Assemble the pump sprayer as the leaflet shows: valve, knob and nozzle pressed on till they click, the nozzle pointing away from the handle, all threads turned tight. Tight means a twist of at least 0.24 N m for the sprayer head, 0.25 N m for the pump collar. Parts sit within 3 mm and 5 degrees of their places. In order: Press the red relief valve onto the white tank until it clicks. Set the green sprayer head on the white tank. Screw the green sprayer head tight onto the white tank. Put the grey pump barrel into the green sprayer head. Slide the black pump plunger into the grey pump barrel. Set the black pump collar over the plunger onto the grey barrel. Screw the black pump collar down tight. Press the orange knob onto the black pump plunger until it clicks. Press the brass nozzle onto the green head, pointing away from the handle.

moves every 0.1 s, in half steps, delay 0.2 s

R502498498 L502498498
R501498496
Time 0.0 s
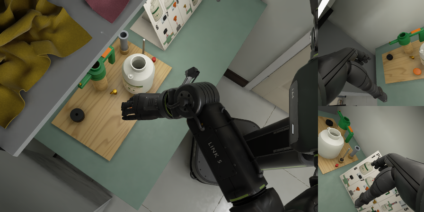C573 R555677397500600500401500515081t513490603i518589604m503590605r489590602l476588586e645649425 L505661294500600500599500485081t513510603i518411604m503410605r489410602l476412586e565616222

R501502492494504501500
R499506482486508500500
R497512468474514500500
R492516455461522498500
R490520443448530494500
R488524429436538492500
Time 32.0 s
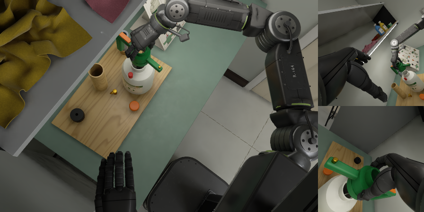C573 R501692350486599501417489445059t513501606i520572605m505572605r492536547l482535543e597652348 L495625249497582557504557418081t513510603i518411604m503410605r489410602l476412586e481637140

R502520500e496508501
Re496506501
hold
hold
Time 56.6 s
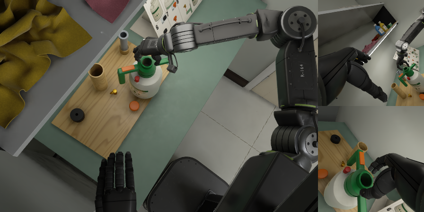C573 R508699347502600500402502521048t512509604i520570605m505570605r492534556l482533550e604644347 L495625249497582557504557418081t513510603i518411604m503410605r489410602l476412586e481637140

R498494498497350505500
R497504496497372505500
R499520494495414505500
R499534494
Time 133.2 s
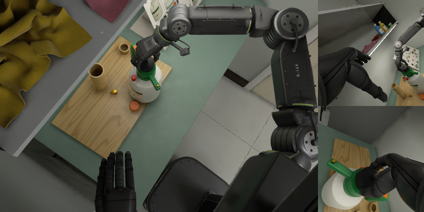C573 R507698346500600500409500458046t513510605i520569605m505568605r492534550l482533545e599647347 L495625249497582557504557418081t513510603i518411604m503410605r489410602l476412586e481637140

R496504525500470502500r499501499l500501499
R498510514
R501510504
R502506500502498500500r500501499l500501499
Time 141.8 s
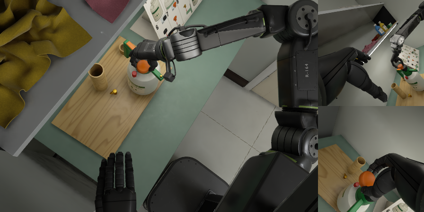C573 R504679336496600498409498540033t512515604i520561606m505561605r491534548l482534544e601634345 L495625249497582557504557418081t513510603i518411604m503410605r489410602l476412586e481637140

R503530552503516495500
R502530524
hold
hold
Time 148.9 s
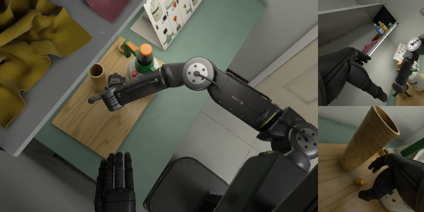C573 R477746337500600500497500600052t512507604i520572606m505571605r492534555l482532550e545666320 L495625249497582557504557418081t513510603i518411604m503410605r489410602l476412586e481637140

R502536502t501511499i499496499m500496499r500500499l501500499
Rt500502500i500496500m500497500r500500501l501500500
R504506501500500502500t500505499i500495499m500496499r500500499
Rt501514496i500490498m500491498r500500498l500501498
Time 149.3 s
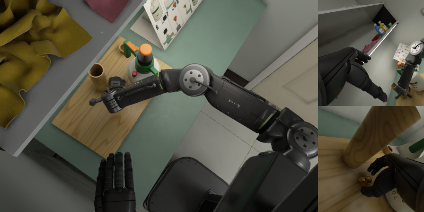C573 R477753338501600500498500600033t513518604i519565605m505563605r492534555l482532550e544672318 L495626249497582557504557418081t513510603i518411604m503410605r489410602l476412586e481637140

R504500499t500502500i500498500m500499500r500500501l500501500
Rt501508499i500496500m500496500r500500499l500500499
Rt499491502i500504501m500504501r500500501l500500501
Rt499497501i500499500m500499501r500500501
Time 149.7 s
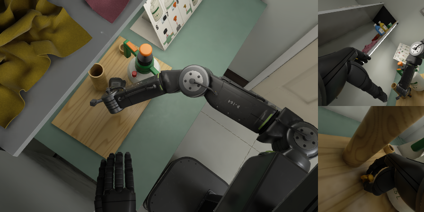C573 R477753338500600500497500600017t513527602i520557604m505557604r492534554l482533549e544672318 L495625249497582557504557418081t513510603i518411604m503410605r489410602l476412586e481637140

Rt499500501i500497500m500497501l500500501
Ri500496500
Rt500504500i500496500m500495500
Rt500504500i500496500m500495500
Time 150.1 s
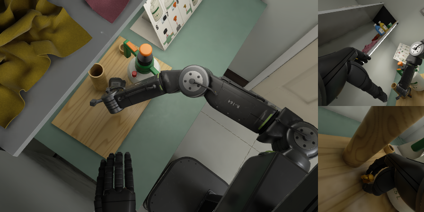C573 R477753338500600500498500600022t512523604i520557605m505557605r492534555l482533550e544672318 L495625249497582557504557418081t513510603i518411604m503410605r489410602l476412586e481637140

Ri500496500m500495500
Rt500498500i500496500m500499500
Rt501504499i500499500m500498499
Rt501513496i499496498m500494497r500500498l500500498
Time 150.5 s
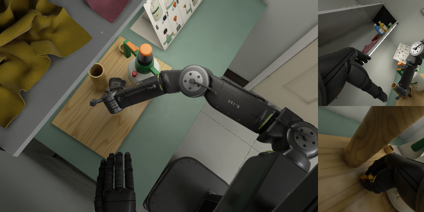C573 R477753338500600500498500600014t512526604i520553605m505552606r492534556l482533550e544672318 L495625249497582557504557418081t513510603i518411604m503410605r489410602l476412586e481637140

Rt502519493i499494497m499492496
R502496500t501514495i499495498m499493497r500500497l501500498
R502482500t501513496i499494498l501501498
R504462499500498500500i499493498r500500498e502468510
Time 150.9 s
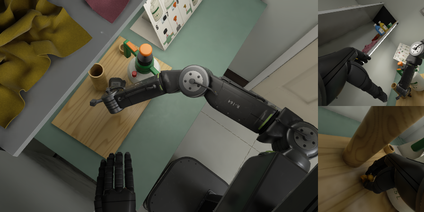C573 R477753338500600500498500600011t513528604i520552605m505551605r492534554l482533548e544672318 L495625249497582557504557418081t513510603i518411604m503410605r489410602l476412586e481637140

R508430499500488500500t501512496r500500498l500500498
R512404498500474502500
R517382495500458502500t501513496m500492497r500500498l500500498
R521368494500446502500t501516495i498492498r500500498e563392564
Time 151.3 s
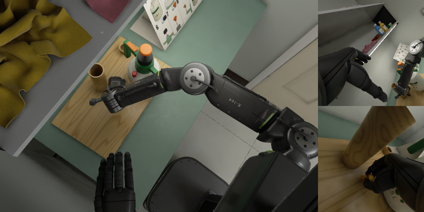C573 R477747338500600501495499600011t513528604i520552605m505551605r492534551l482534546e546664322 L495625249497582557504557418081t513510603i518411604m503410605r489410602l476412586e481637140

R525362494500438500500t501518493i498491497m500491496r500500498l500501498e575390561
R529360493500432500500t501519493m500490496r500501498e584394555
R533362492500430500500t501518493e593402549
R539364491500428500500l500501499
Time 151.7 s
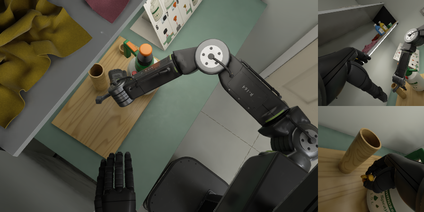C573 R480727337499600501467498594010t513529604i520552605m505551605r492534549l482534544e556647332 L495626249498582557504557418081t513510603i518411604m503410605r489410602l476412586e481637140

R545366490502428500500
R551368491502428500500r500501499
R561374492502428502500e621446531
R571382490500426500500e626456526
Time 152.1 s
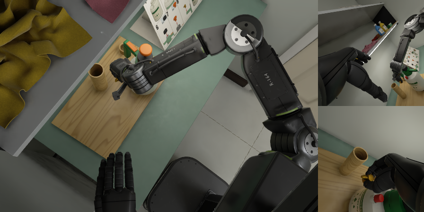C573 R485709336498600502438498578010t513528604i520552605m505551605r492535548l482535543e568637337 L495625249498582557504557418081t513510603i518411604m503410605r489410602l476412586e481637140

R584394492500426500500e633470522
R594408492500424500500
R603430497500422498500
R608456500500418498500
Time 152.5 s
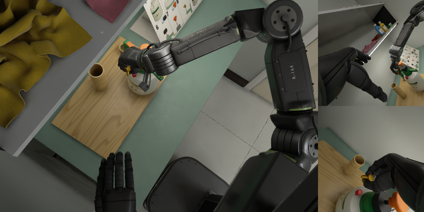C573 R495691335497600502413497549010t513528604i520552605m505551605r492535547l482535543e588629342 L495625249498582557504557418081t513510603i518411604m503410605r489410602l476412586e481637140

R602490505499416496500
R590520507499416496500
R572558508497428496500
R552582508497444496500
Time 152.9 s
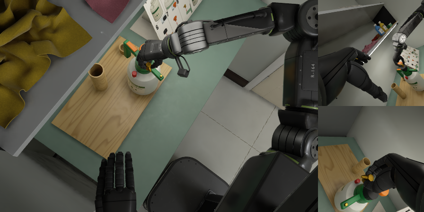C573 R510682335498600502400498508010t513528604i520552605m505550605r492535547l482535543e609633344 L495625249497582557504557418081t513510603i518411604m503410605r489410602l476412586e481637140

R531586505498464498500e515540506
R516572501e501524504
R508546501
hold
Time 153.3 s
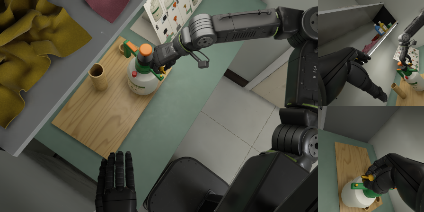C573 R520694336499600500404499473010t513528604i520552605m505550605r492535547l482535543e616643346 L495625249497582557504557418081t513510603i518411604m503410605r489410602l476412586e481637140

hold
hold
hold
R502500498503500504500
